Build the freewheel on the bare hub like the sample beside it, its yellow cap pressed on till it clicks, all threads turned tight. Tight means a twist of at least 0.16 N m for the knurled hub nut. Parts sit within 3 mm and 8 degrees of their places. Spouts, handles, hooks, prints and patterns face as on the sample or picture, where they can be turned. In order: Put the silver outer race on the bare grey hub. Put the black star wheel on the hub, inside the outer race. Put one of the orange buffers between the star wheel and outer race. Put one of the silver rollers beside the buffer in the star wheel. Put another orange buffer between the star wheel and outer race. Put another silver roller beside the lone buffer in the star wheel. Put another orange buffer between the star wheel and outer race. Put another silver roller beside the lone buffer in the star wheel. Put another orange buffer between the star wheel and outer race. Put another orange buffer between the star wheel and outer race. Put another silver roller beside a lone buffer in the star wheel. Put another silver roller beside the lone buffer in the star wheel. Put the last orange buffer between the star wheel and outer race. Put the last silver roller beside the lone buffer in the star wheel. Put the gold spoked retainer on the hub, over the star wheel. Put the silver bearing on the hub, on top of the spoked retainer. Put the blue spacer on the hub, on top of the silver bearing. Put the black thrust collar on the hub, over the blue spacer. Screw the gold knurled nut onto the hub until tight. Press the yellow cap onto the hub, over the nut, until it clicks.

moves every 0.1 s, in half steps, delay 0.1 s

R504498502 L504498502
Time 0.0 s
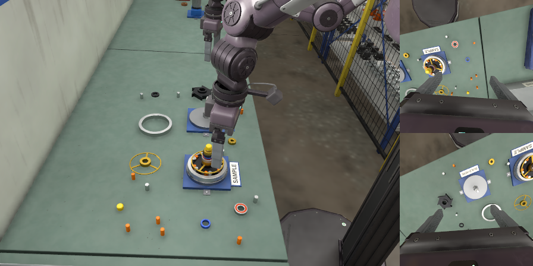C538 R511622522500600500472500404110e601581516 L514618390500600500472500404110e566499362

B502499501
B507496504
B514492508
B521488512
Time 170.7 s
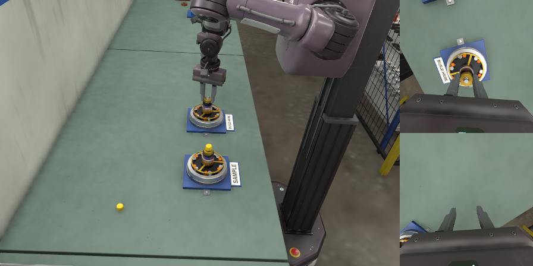C538 R510660588500600500559500581047e565565630 L510663509500600499409501542028e507552448

L502504499500608500500
L502502499500608500500
L502502499500608500500e514470527
L502502499500608500500
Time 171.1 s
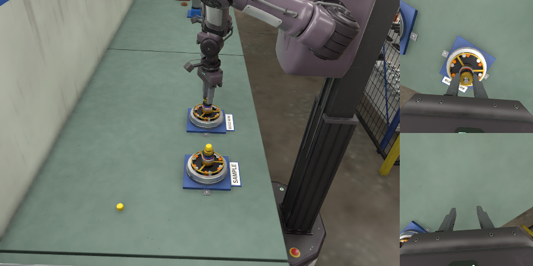C538 R510660588500600500559500581047e565565630 L510663509499600499477501597028e510543454

L502502499500606500500
L502502499500608500500
L502502499500608500500e508490517
L502502499500608500500e500504503
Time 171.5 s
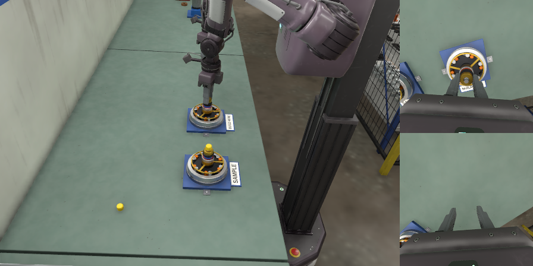C538 R510660588500600500559500581047e565565630 L510663509499600500545501589028e512539457

L502502499500606500500e498504501
L502502499500608500500e499506506
L502502499500608500500e498506501
L502502499500608500500e501502504
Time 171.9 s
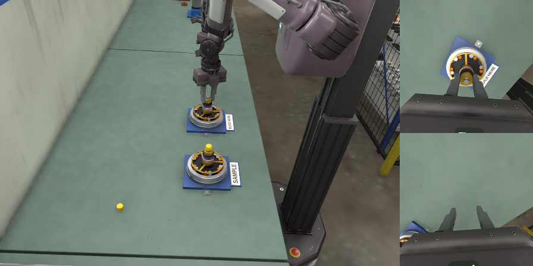C538 R510660588500600500559500581047e565565630 L510664509499600501598501520028e512539457

L502502499500608500500e498504504
L502502499500608500500e498502504
L502502499500606500500e499504506
L502502499500606500500e496510498
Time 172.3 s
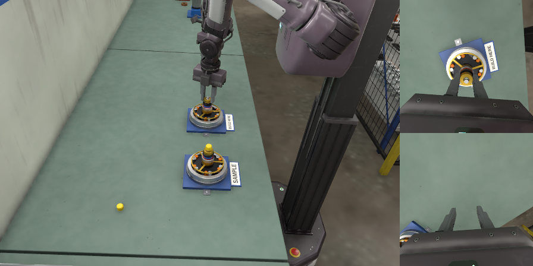C538 R510660588500600500559500581047e565565630 L510664509500600501582501443028e513538457

L502502499500608500500
L502502499500608500500
L502502499500608500500
L502502499500600500500
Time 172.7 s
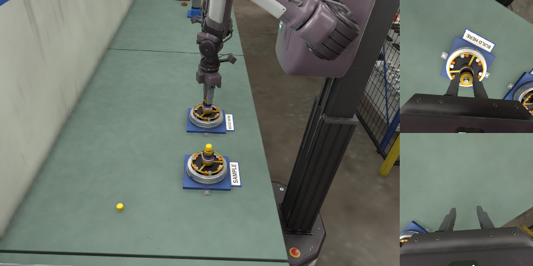C538 R510660588500600500559500581047e565565630 L510664509501600501526501403028e514537459

L502502499500562500500
L502500499500522500500
hold
hold
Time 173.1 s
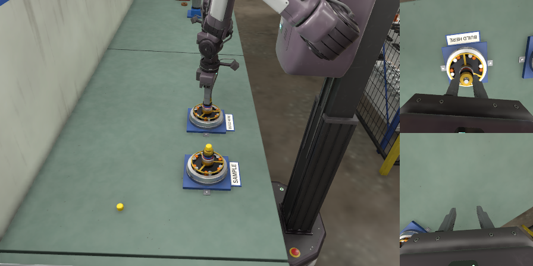C538 R510660588500600500559500581047e565565630 L510664509501600500479501402028e517533463

L502498499
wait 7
L502498499500500500510
hold
hold
hold
hold
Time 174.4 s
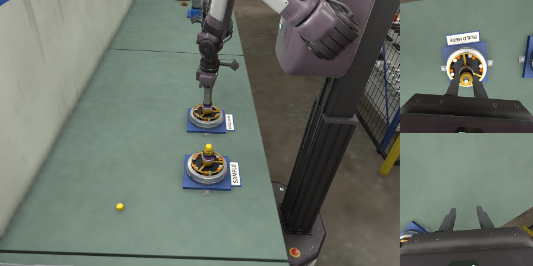C538 R510660588500600500559500581047e565565630 L510664509501600500479501402038e517533463

hold
hold
L503500498500474500500
L503502498500430500500
L502502499501402502500
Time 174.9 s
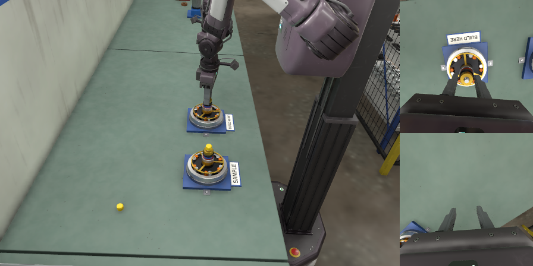C538 R510660588500600500559500581047e565565630 L510664509501600500494500400038e515535461

L500500497501394502500
L502498499500394500500
L502498499500394500500
L502498499500394500500
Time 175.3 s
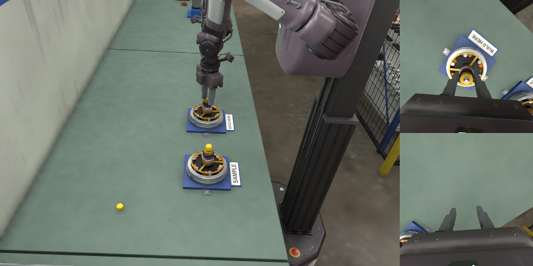C538 R509660588500600500559500581047e565565630 L510664509501600501559501419038e511540455

L502500499500394500500
L502500499500394500500e489528486
L502498499500394500500
L502498499498394501500
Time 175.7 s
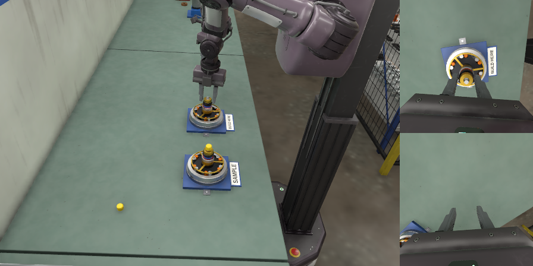C538 R510660588500600500559500581047e565565630 L510664509500600501599500487038e508547450

L500500497498394501500
L500500497501394502500
L502498499501396502500
L503498498500394500500e495526494
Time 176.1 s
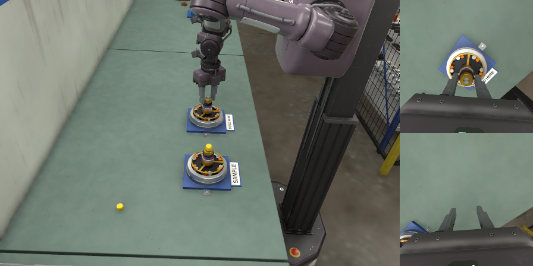C538 R510660588500600500559500581047e565565630 L509664509499600500578501562038e506554447

L503500498500394500500
L500498497500394500500
L502498496500394500500
L503500498500396500500
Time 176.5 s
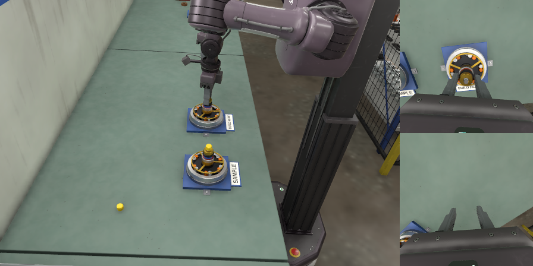C538 R510660588500600500559500581047e565565630 L509664509499600499500501600038e505562443

L503500498500394500500
L503498498500394500500e500512500
L502498499498394501500e499490506
L502498499498396501500e500482510
